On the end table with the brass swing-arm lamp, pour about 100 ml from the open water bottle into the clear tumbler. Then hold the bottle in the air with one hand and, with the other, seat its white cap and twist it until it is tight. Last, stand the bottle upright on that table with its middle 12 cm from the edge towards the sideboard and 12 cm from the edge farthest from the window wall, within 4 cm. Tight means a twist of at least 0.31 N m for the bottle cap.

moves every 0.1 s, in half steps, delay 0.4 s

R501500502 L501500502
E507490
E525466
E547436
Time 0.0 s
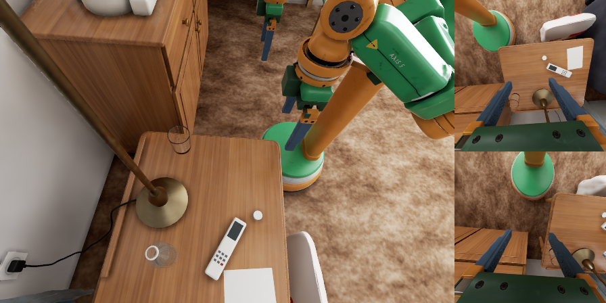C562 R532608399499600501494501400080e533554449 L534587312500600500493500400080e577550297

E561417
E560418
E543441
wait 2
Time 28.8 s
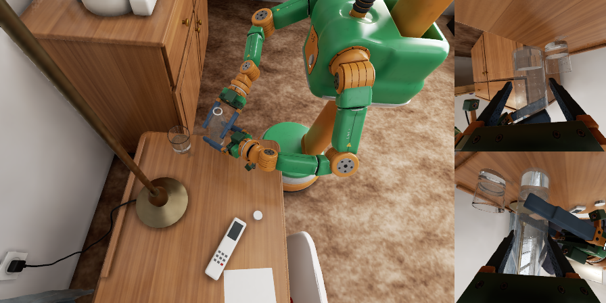C562 R492648347449542425583502444060e537612440 L493657355431534564431499427080e585631315

R502498501499500502497 L554474451
R502500501499500502497 L560470438501498498500
R502500501500500500497 L538480427500488488500
R506498501500498500497 L510496419498478477500
R526498495500492500497e496492502 L481514413497470467500
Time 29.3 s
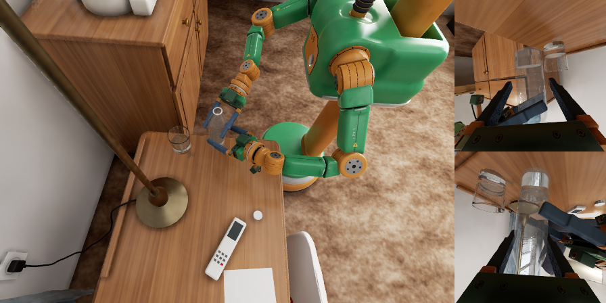C562 R492648347449542425583502444058e537611440 L498654351431534564431498427080e589629313

R552500488500486500500e497496505 L463524408497462460500
R580500482498478499497e500502507 L458528405496458457500e445436452
R599500477498472499500 L462528406496458457500e437428458
R607498475498470499500 L476526410496456457500
R604498477498470499497 L492524415494456456497
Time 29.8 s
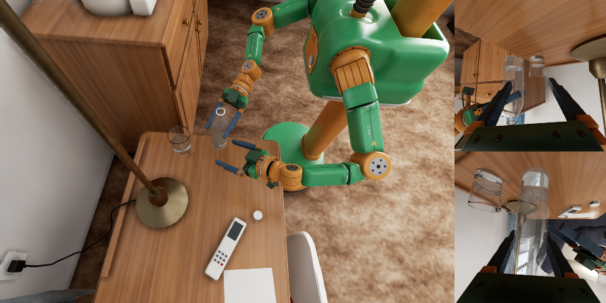C562 R496648346452542423585503448057e537611440 L502653330429548552445510417080e596620307

R586500483500474500500 L512524425494456456500
R564500488500480500500 L531524432495456455497
R535500493 L550522442495458455500
R513500499498496499500 L568522451494458456497
R504498500 L586522460496458457500
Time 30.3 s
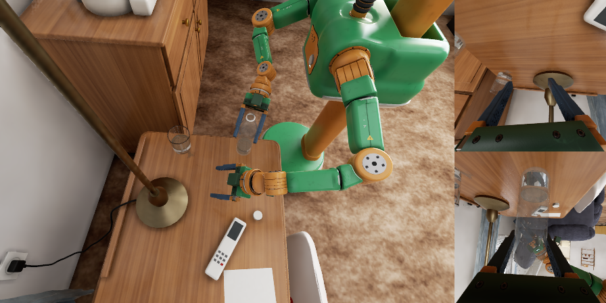C562 R521648340472541413595501470057e537613442 L495660307440576526487522403077e581602298

L599520465497458456497
L602520469497460456500
L598518472495462459497
L580514477495468466500
L559510485497478475497
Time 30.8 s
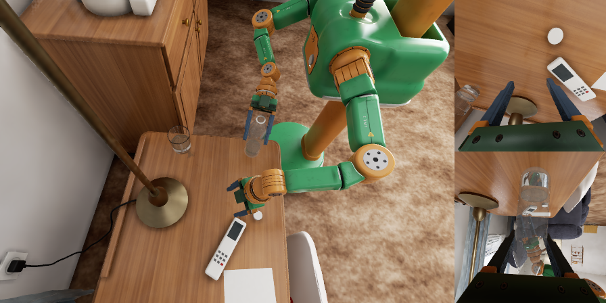C562 R527648339478541412597501476057e537613441 L509666295466594507527517405071e579598297

L533504492498488485500
L513500499499496494497
hold
L503498502500500500497
hold
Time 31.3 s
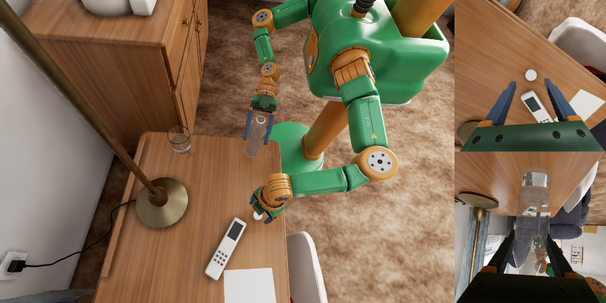C562 R527648338478541411597501476057e537613441 L532671288499600500558501419062e582600297

L502498501500500500497
hold
L501498503500500500497
L501502503
L499520502
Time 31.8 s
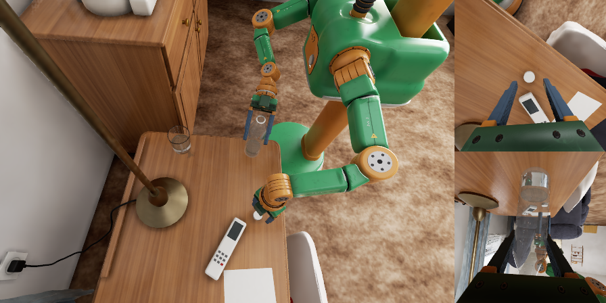C562 R527648338478541411597501476057e537613441 L533671288500600500559500419053e582600297

L499538502
L498542503
L499536502502500501500
L502530497
L503524495
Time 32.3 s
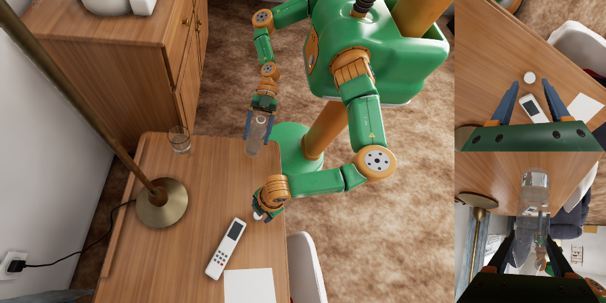C562 R527648338478541411597501476057e537613441 L532674288500600500559500419050e580599297

L503514499
L502504501499500502500
hold
L502496504500500500460
L502498504500500500460
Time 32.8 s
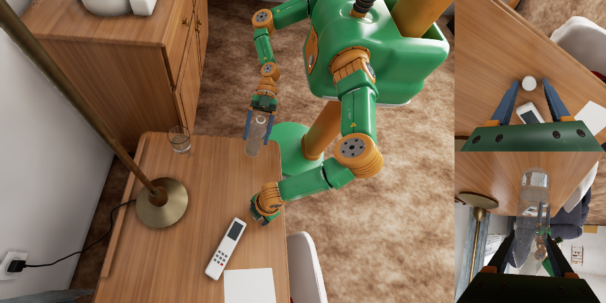C562 R527648338478541411597501476057e537613441 L531684288500600501559500420050e569590298

L502498501500500500460
L502498501500500500490
L502498501500500500490
L503498502500500500490
hold
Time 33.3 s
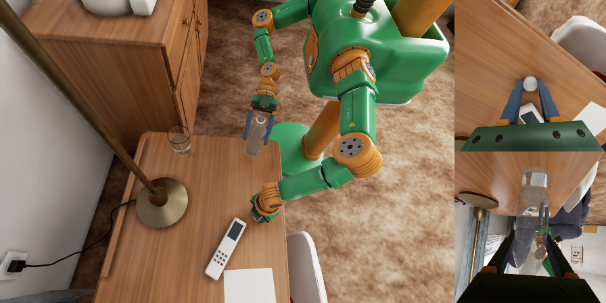C562 R527648338478541411597501476057e537613441 L531684288500600500560500420030e568590298

hold
L503494502
L503476507e538522493
L497454512e571560492
L497430517500492500500e567568499
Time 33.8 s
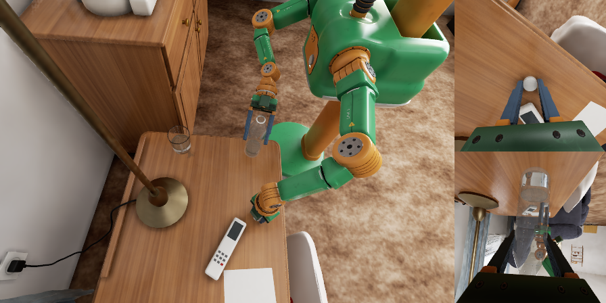C562 R527648338478541411597501476057e537613441 L531684288500600500559500420030e568590298

L500412519500484500500e545542504
L502402523498478499500
L501400529498476499500
L499400535501476498500
L498402541503476499500
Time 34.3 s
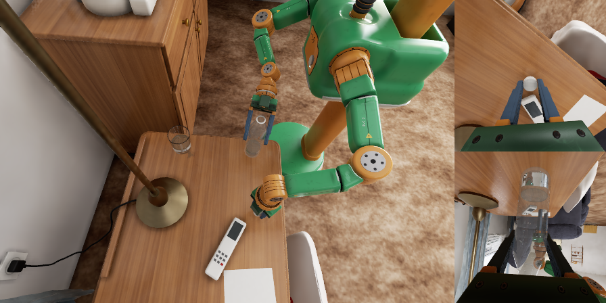C562 R527648338478541411597501476057e537613441 L531672290500600501562501422030e579599297

L498408548501478498500
L498412556501478498500
L496414563503478499500
L496418571503480499500
L497422573503480499500
